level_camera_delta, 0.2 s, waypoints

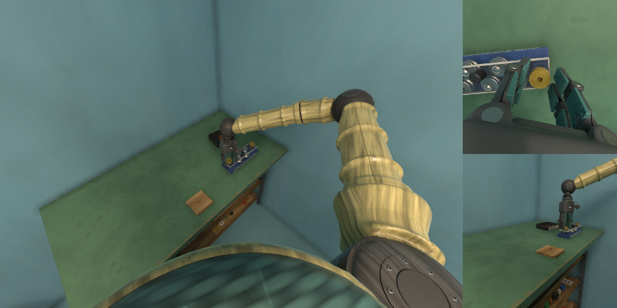R -14 769 676, -1 100 0, -93 -1 -38, 42. Base. Camera 846, 0 73 68, 100 0 0

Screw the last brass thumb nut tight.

R500499500501458500500 B500500500
